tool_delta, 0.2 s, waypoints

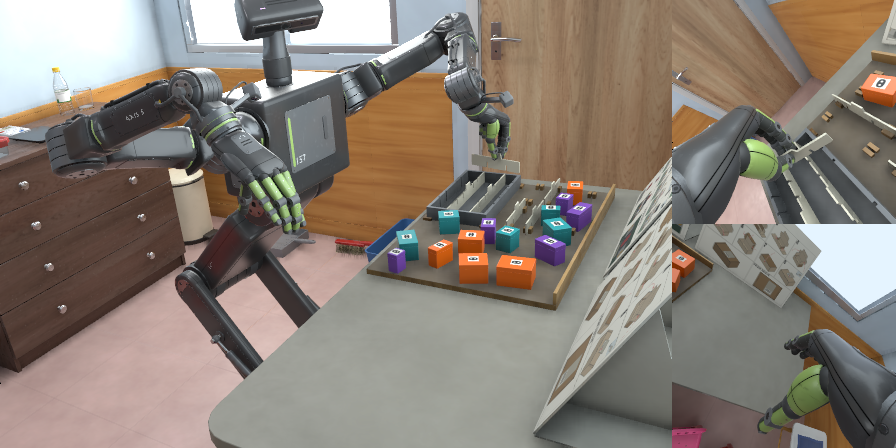R -145 407 964, 0 100 0, 80 0 -60, 96, tips 15 -12 123, 21 106 124, 4 106 125, -13 107 122, -28 104 102. L 338 543 1537, 3 100 3, -71 4 -70, 0, tips 15 -40 124, 23 -54 125, 6 -54 125, -9 -40 58, -21 -41 52. Camera 658, -4 41 91, 100 10 0

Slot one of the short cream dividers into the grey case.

R500500500500500500500 L482505504501499470500t501491497i499505498m500505498r499499499l500499499
